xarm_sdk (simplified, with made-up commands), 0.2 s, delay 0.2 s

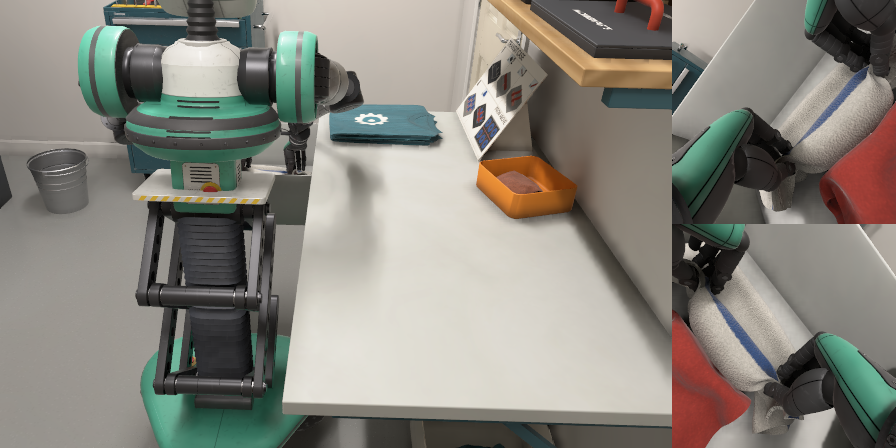R 617 -127 633, -15 -4 -99, 94 31 -16, 1, tips 26 35 124, 21 56 127, 3 47 126, -12 47 121, -27 49 110. L 622 36 636, 14 5 -99, -94 31 -12, 3, tips 14 -37 124, 23 -56 127, 1 -53 126, -13 -48 122, -27 -49 110. Base. Camera -1206 -309 1520, 86 1 -51, 3 -100 2
right.set_servo_cartesian([616.9, -127.0, 632.9, -171.0, -0.3, 108.1])
right.set_gripper_position(8)
right.move_thumb(26.4, 35.2, 123.9)
right.move_index(21.1, 55.7, 127.1)
right.move_middle(3.4, 46.6, 125.5)
right.move_ring(-12.5, 46.7, 121.4)
right.move_little(-27.3, 48.8, 109.6)
left.set_servo_cartesian([622.1, 36.4, 636.1, -173.1, 5.4, -107.6])
left.set_gripper_position(23)
left.move_thumb(13.5, -36.8, 124.4)
left.move_index(22.7, -55.6, 127.2)
left.move_middle(0.6, -53.2, 126.5)
left.move_ring(-13.1, -47.7, 122.2)
left.move_little(-27.5, -49.1, 109.6)
base.move(0.0, 0.0, 0.0)

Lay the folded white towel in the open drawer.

right.set_servo_cartesian([625.4, -127.3, 627.6, -171.8, -1.0, 108.6])
right.set_gripper_position(475)
right.move_thumb(13.7, 8.4, 124.7)
right.move_index(21.1, 82.7, 125.5)
right.move_middle(4.6, 81.1, 125.7)
right.move_ring(-13.4, 81.4, 122.0)
right.move_little(-29.0, 80.8, 109.8)
left.set_servo_cartesian([631.5, 36.8, 631.2, -173.8, 4.5, -108.5])
left.set_gripper_position(469)
left.move_thumb(14.7, -8.9, 124.0)
left.move_index(21.0, -81.3, 126.2)
left.move_middle(3.6, -81.9, 125.3)
left.move_ring(-13.8, -82.6, 121.6)
left.move_little(-28.8, -80.2, 109.8)
base.move(0.2, 0.0, 0.0)
